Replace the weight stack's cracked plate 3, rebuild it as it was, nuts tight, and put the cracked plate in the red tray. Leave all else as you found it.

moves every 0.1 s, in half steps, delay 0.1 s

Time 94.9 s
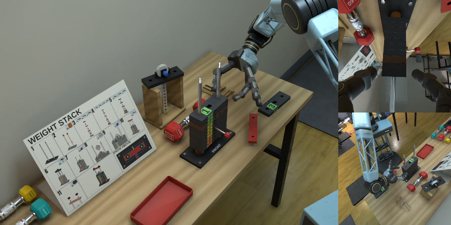C541 R542746560448554434578498437068t500453675i530625657m500545678r470624657e587639513

R483500482
R468500462e478484475
R453500444e470478465
R448502438
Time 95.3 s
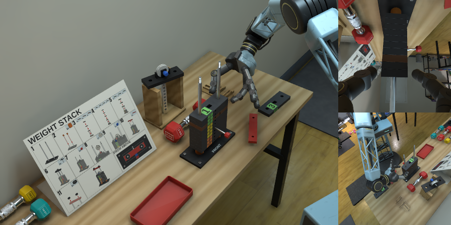C541 R537746554448554434578498437068t500453675i530625657m500545678r470624657e583636509

R452502443
R459500453t500502500m500498500
R470500465t500501500m500499500
R479500474t500508499i500497503m500487498r500497503
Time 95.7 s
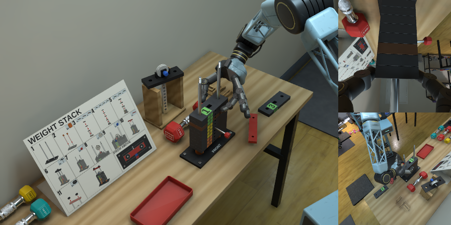C541 R528747544448554434578498437068t500453676i530625657m500545678r470624657e580633504

R490498486t500501500i500501500m500499500r500501500
Rt500504500i500499500m500494500r500500501
R500500500t500500501i500501499m500503501r500501499
Rt500501500m500499500
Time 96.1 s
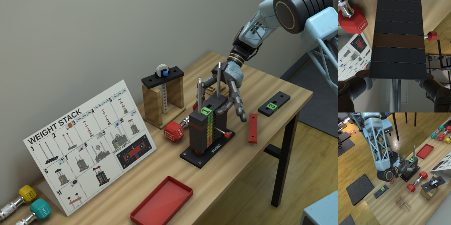C541 R526747540448555434578498437059t500457675i530624658m500539678r470625657e579631502

Rt500504500m500496500
Rt500505500
Rm500495500
Rt500505500m500501500
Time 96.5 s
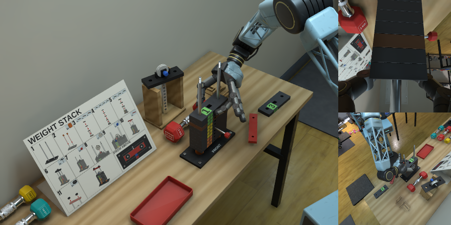C541 R526747540448554434578498437054t500460676i530623659m500537678r470621661e579631502

Rt500510498i500500499m500484496r500502498
Rt500521495i500497503m500466489r500499501
Rt500529490i500493506m500453480r500495504
Rt500529490i500492506m500455481r500493505
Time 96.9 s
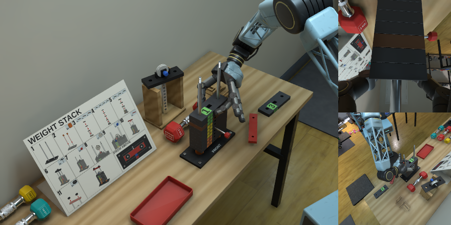C541 R526747540448554434578498437049t500462676i530619662m500534678r470619662e579631502

Rt500531489i500492506m500455480r500492506
Ri500493505r500492505
Ri500493505r500492505
R500498500
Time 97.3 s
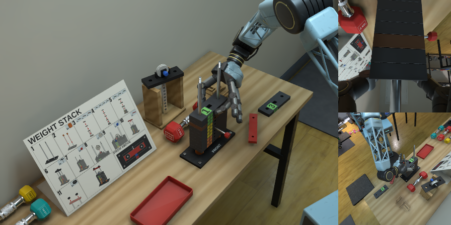C541 R526747540449554434578498437048t500463675i530610669m500534677r470608670e579631502

R500488500r500493504
R500476500i500499500r500493504
R500458500
R503446499r500496502
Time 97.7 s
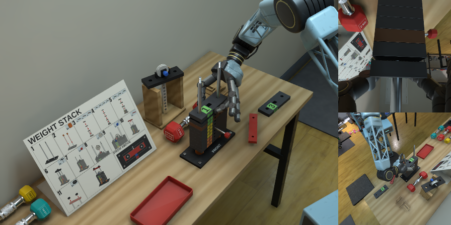C541 R525743540449555434578498437048t500463675i530606671m500534677r470601674e580629501

R502426501i500496502r500497501e511464473
R502412501i500494503
R502406501i500493504r500497501
R503408502
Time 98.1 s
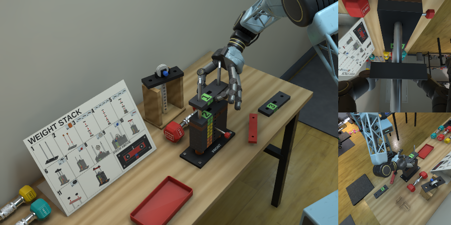C541 R525726540448555434578498437048t500463675i530601673m500534677r470597675e583620495

R502408501i500495502r500497501
R501408498
R501410498
R502416501i500498501
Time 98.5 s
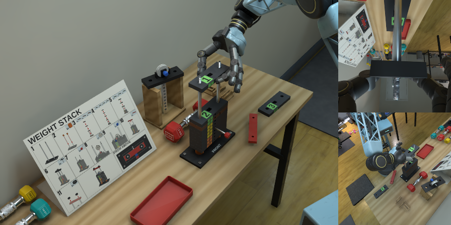C541 R525708540448555434578498437048t500463675i530596676m500534677r470594676e588612489

R502432501e508480481
R503450499
R500472500
hold
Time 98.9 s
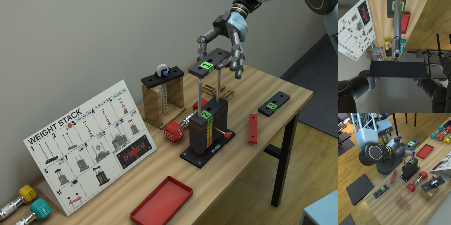C541 R526697540448555434578498437048t500463675i530595676m500534677r470594676e589609485

hold
hold
R523486498
R545478501
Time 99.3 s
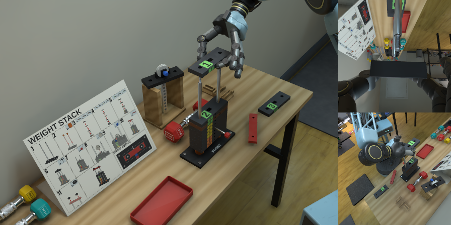C541 R527697540449555434578498437048t500463675i530595676m500534677r470594676e590609485

R570474504500498500500
R585480507500492500500
R587502510500486500500
R584528515500478500500
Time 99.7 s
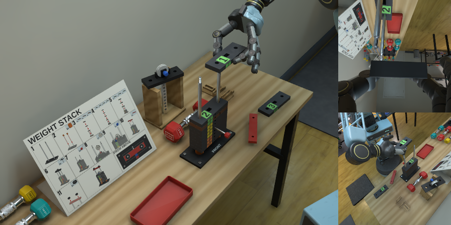C541 R543694542451555432581498441048t500463675i530595676m500534677r470594676e596606486

R573556520500470500500
R560576521501466498500
R548590522501466498500
R539596521501468498500
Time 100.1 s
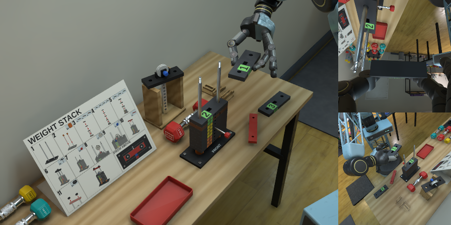C541 R557709546468555423592498461048t500463675i530595676m500534677r470594676e594616498

R532602521501472498500
R527602521501474498500
R524602518501476498500e470574548
R521604519501480498500
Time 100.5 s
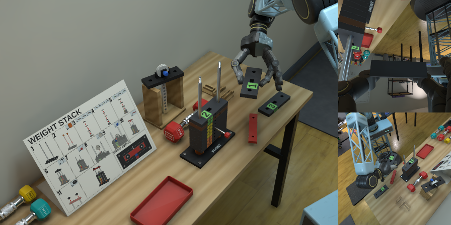C541 R564732550484556419598498479048t500463675i530595676m500534677r470594676e589632509

R517604518501486498500
R517604518
R517604518502498501500
R515602517
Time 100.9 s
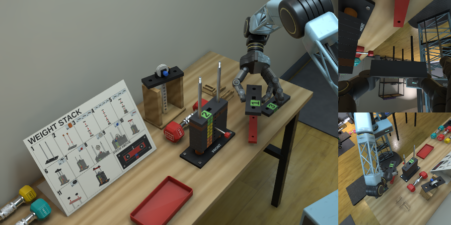C541 R567752554489556418599498486048t500463675i530595676m500534677r470594676e586644516

R514598514
R513590513
R510570509
R507550507
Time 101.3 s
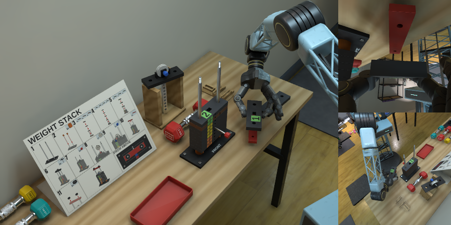C541 R570773557489556418599498486048t500463675i530595676m500534677r470594676e586659524

R505524503
hold
hold
hold
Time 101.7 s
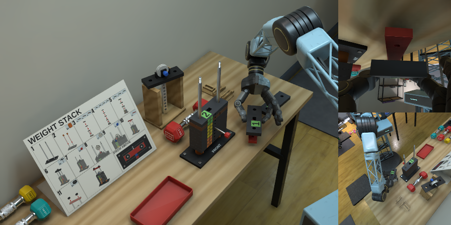C541 R570778557489556418599498486048t500463675i530595676m500534677r470594676e586664526

R500508500
R500520500501500498500
R500524500
R500518500
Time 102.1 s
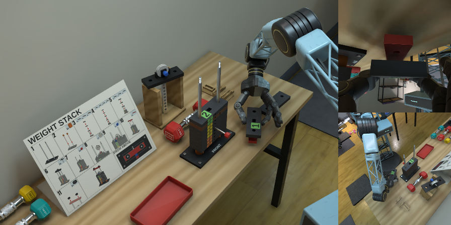C541 R570783557490557418599498486048t500463675i530595676m500534677r470594676e586667527

R500512500502500501500
R500514500t500523493m500465487
Rt500508498m500487497
R500502500t500499500m500500501
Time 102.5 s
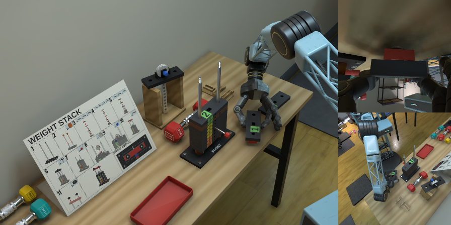C541 R570785557490557419599498486048t500463675i530595676m500534678r470594676e586669528

Rm500501500
Rt500499500
Rm500500499
R501500498t500498500m500502500
Rt500494500i500510495m500505500r500510495
Rt500493500i500517491m500506500r500517491
Rt500495500i500519489m500504500r500517491
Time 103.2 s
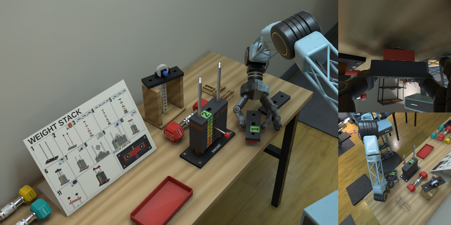C541 R570786557489557419599498486056t500459675i530596676m500538678r470596676e586669528

Rt500499500i500516489r500516490
Ri500512491r500514489
Ri500510492r500512491
Ri500507494
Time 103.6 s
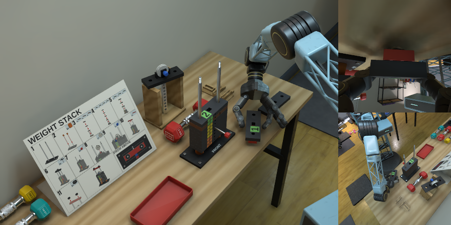C541 R570786557489557419599498486063t500455675i530619662m500542678r470618662e586669527

Rr500504497
R502496501t500498500m500502500r500501499
R500482507m500503500
R498464513500504500500
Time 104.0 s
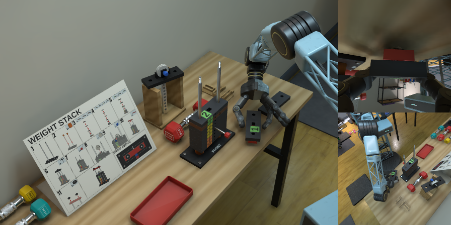C541 R570785557489557419599498486064t500455675i530624658m500542678r470624657e586669527

R491444520500514500500
R479428524497526501500
R463424523497538501500
R448426516496544502500e517442482
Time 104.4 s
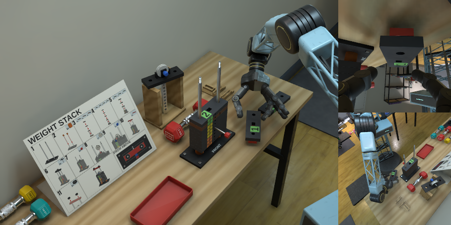C541 R568774561481557420597498476067t500454675i530624657m500545678r470624657e589662527

R436430502498542503500e506436473
R429436491498538503500e500436468
R431442485496530502500
R436448484499522502500
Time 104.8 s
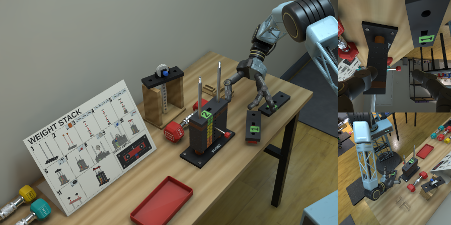C541 R552758562456555429584498446068t500454675i530624657m500545678r470624657e590646520

R448460487499514502500
R463472490499510502500
R481486497
R494494498500502500500
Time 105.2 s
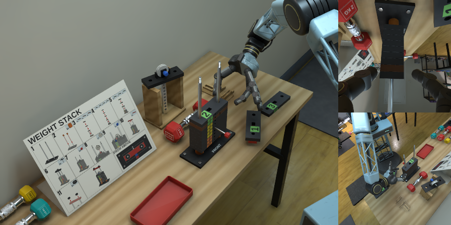C541 R543751560449555434578498438068t500454675i530624657m500545678r470624657e589641516

hold
hold
R486502481
R470502463
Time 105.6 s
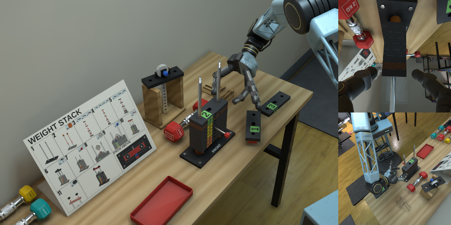C541 R542750560448555434578498437068t500454675i530624657m500545678r470624657e589640515

R452502446
R447502440
R452500443
R462500453t500501500m500498500e476482472
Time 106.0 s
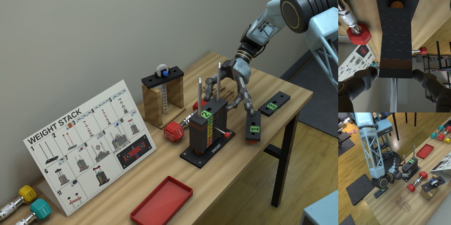C541 R533751549448554434578498437068t500454675i530624657m500545678r470624657e585636510

R470500465m500499500
R479500474t500508500i500497502m500488499r500497502
R490500486t500501500i500501500m500499500r500501500
Rt500504500i500501500m500494500r500501500
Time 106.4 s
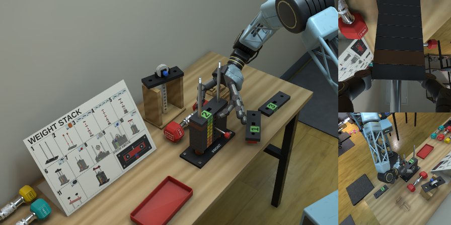C541 R526751541448555434578498437059t500457675i530623658m500539677r470623658e581633505

Rt500499501i500502498m500503501
R500500500t500501500m500499500
Rt500504500m500496500
Rt500505500
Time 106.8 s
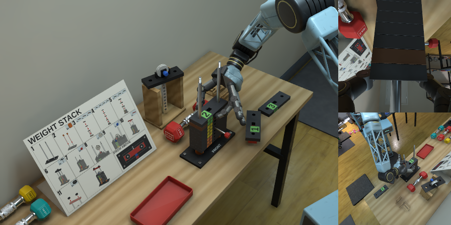C541 R526751540448555434578498437059t500457676i530621660m500539678r470624658e581633505

Rt500505500m500495500
Rt500505500m500501500
Rt500505499i500505496m500491498r500501499
Rt500516496i500502499m500473492r500498502
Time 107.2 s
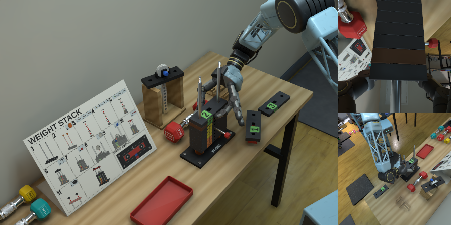C541 R526751541448555434578498437053t500461676i530619662m500537678r470623658e581633505

Rt500527491i500498502m500457483r500494505
Rt500530490i500493506m500455481r500491507
Rt500531490i500492506m500455481r500491507
Rt500531490i500491506r500493505
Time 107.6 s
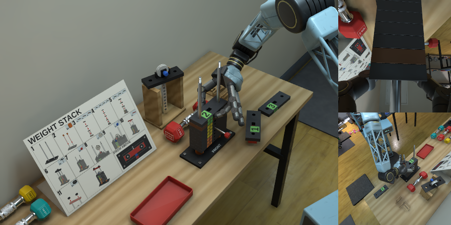C541 R526751540448555434578498437048t500463675i530617664m500534677r470614666e581633505

Ri500494504
R500498500r500499501
R500488500
R500474500
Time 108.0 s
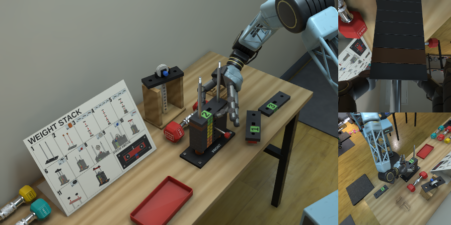C541 R526751540448555434578498437048t500463675i530605672m500534677r470607671e581633505

R500454500i500503498
R502438501
R502418501
R502406501
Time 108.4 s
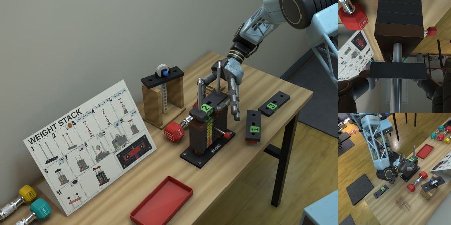C541 R526742541448555434578498437048t500463675i530604673m500534677r470608670e582628502

R503400499
R503402499e516460465
R502402501
R500402500
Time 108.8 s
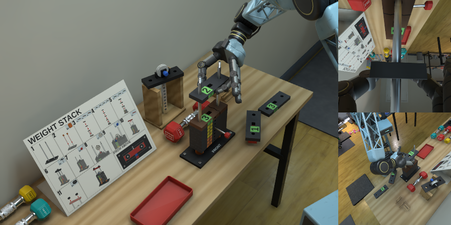C541 R526719541448555434578498437048t500463675i530604673m500534677r470608670e588616493

R503404499
R503412499
R500428500
R500446500
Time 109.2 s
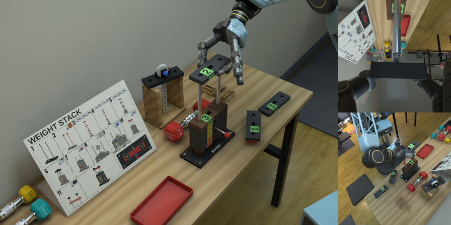C541 R526701541448555434578498437048t500463675i530604673m500534677r470608670e592610488

R502470501
hold
hold
hold
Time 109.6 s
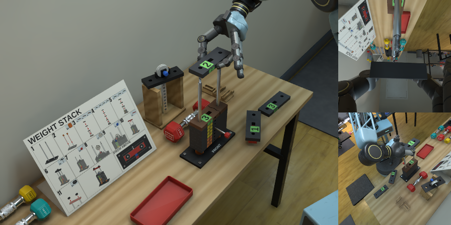C541 R526698541448555434578498437048t500463675i530604673m500534677r470608670e593609487

R521488497
R543480497
R566474499
R578478499500496500500
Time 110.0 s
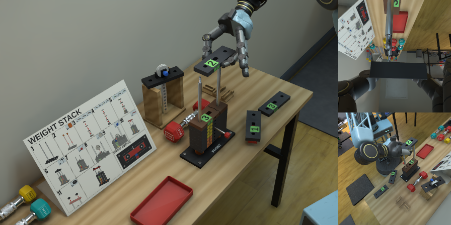C541 R533695540448555434578498437048t500463675i530604673m500534677r470608670e596606485

R582498504500490500500
R578522509500484500500
R572550515498476499500
R563570518498468499500e481550557
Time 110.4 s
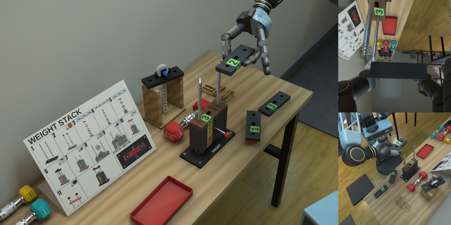C541 R548698541453555431582499443047t500464675i530604673m500534677r470608670e600606487

R553586521500466500500
R544594520500468500500
R537596520501470498500
R531596521501472498500
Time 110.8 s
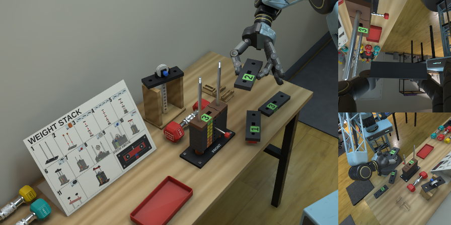C541 R559716545471555421593499464047t500464675i530604673m500534677r470608670e596617500

R527598521501474498500
R524600521501476498500
R520600521500484500500
R518600520500490500500
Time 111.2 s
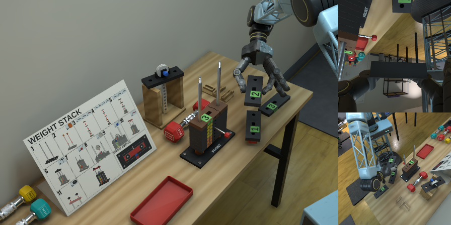C541 R565738550486555418598498482047t500464675i530604673m500534677r470608670e592632511

R517600521
R516598523501498498500
R513592521
R508586520
